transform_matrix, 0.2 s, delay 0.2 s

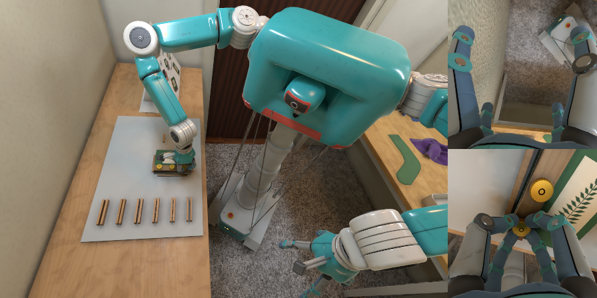R 348 -294 51, 0 0 -100, -98 -19 0, 16, tips 0 -15 123, 14 0 122, 0 15 123, -16 0 123. L 518 179 298, 0 0 -100, 0 -100 0, 126, tips 0 73 123, 73 0 123, 0 -73 123, -73 0 123. Base. Camera 714 -18 793, -57 -20 -79, -48 87 13
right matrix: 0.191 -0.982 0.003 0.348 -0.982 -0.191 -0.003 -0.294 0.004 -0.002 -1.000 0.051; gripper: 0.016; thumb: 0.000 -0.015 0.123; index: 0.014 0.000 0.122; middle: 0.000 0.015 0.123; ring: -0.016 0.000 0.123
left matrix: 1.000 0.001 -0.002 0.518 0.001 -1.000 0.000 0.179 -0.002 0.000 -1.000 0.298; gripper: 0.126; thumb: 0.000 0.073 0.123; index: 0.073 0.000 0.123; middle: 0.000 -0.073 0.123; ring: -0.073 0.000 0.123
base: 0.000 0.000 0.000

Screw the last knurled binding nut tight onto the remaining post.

right matrix: -0.323 -0.947 0.005 0.349 -0.947 0.323 -0.005 -0.294 0.003 -0.006 -1.000 0.050; gripper: 0.001; thumb: 0.000 0.006 0.110; index: -0.013 0.000 0.104; middle: 0.000 -0.014 0.103; ring: 0.013 0.000 0.103
left matrix: 1.000 0.001 -0.001 0.518 0.001 -1.000 0.000 0.179 -0.001 0.000 -1.000 0.298
